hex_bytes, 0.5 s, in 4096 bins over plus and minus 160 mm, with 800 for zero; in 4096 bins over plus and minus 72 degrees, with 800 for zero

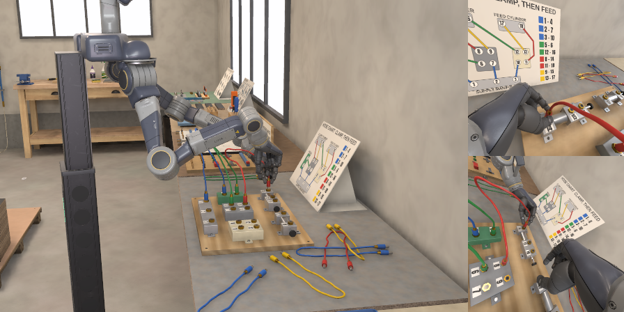R 99 491 1691, -5 100 5, 64 0 76, 13, tips 15 27 125, 15 67 125, 6 43 74, -10 41 66, -21 39 59. L 130 584 1913, -4 69 -72, -99 -10 -4, 2, tips 13 -35 124, 17 -58 126, 6 -46 62, -11 -43 55, -22 -42 50. Base. Camera 1524, 0 25 97, 100 1 0

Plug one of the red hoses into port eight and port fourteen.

800800800800800800DB88008008008008008008008008008008008008008008007AB80F83E800800800FFF800800800800800800800800800800800800800800800800800800
